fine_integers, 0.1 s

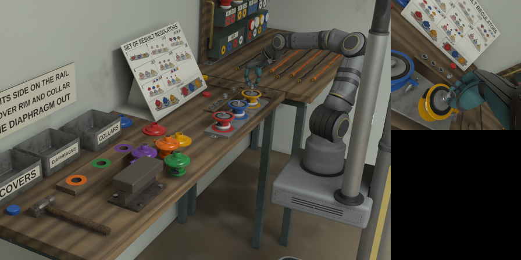R 425 -284 97, 0 0 -100, 98 -20 0, 11, tips 13 27 104, 20 50 105, 5 50 105. Base. Camera -240 1667 850, 38 -82 -42, -90 -44 4
42535,-28437,9680,-24345,-19817,17,1055,1260,2674,10407,1956,5001,10524,541,4978,10545,0,0,0

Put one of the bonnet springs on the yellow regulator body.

42594,-28360,8769,-24348,-19817,17,0,1432,4244,9878,1859,4205,10242,478,4220,10187,4,-3,0
